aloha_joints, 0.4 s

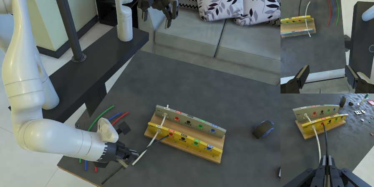R joints -19 36 14 99 -63 57 142, 605 -398 109, 42 50 -75, 88 -41 22, 5. L joints 38 31 1 47 -6 101 51, 464 -12 349, -3 -8 -100, -100 -2 4, 85. Camera 786 -621 741, -36 55 -76, 84 54 -1
[0.659, 0.536, 0.020, 0.812, -0.099, 1.770, 0.885, 1.00, -0.330, 0.637, 0.253, 1.736, -1.102, 1.002, 2.477, 0.06]

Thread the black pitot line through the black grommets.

[0.659, 0.536, 0.020, 0.813, -0.098, 1.769, 0.885, 1.00, -0.309, 0.721, 0.213, 1.675, -1.191, 0.933, 2.471, 0.00]
